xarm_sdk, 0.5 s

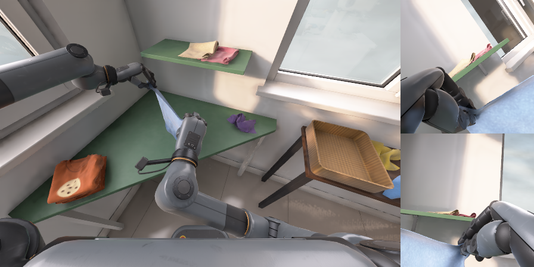R 433 44 1090, 85 16 -51, 52 -47 71, 0, tips 15 45 124, 24 53 125, 6 52 126, -13 48 121. L 643 201 1092, 32 -49 -81, -53 62 -58, 0, tips 15 -39 124, 24 -48 124, 6 -49 124, -13 -47 121. Base. Head 0 50. Camera 126 0 1398, 64 0 -77, 0 -100 0
right.set_servo_cartesian([433.3, 44.5, 1089.6, 125.3, -28.9, 81.8])
right.set_gripper_position(0)
right.move_thumb(15.0, 45.2, 124.0)
right.move_index(24.0, 52.7, 125.2)
right.move_middle(5.6, 52.2, 126.0)
right.move_ring(-12.6, 47.7, 120.5)
left.set_servo_cartesian([642.8, 200.6, 1092.4, -144.4, -3.5, -142.2])
left.set_gripper_position(0)
left.move_thumb(15.2, -39.4, 123.5)
left.move_index(23.6, -48.2, 124.2)
left.move_middle(5.6, -48.8, 124.3)
left.move_ring(-12.6, -47.3, 121.0)
base.move(0.0, 0.0, 0.0)
head.move(0.1, 50.5)

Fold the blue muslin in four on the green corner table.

right.set_servo_cartesian([413.1, 76.4, 1089.7, 124.0, -30.4, 72.6])
right.set_gripper_position(3)
right.move_thumb(20.7, 76.3, 109.3)
right.move_index(22.0, 34.5, 116.7)
right.move_middle(5.6, 40.5, 120.2)
right.move_ring(-13.1, 47.5, 120.4)
left.set_servo_cartesian([651.5, 184.1, 1091.8, -145.3, -3.7, -151.2])
left.move_thumb(20.4, -68.1, 110.0)
left.move_index(21.7, -30.9, 115.7)
left.move_middle(5.6, -40.8, 119.6)
left.move_ring(-13.1, -48.0, 121.0)
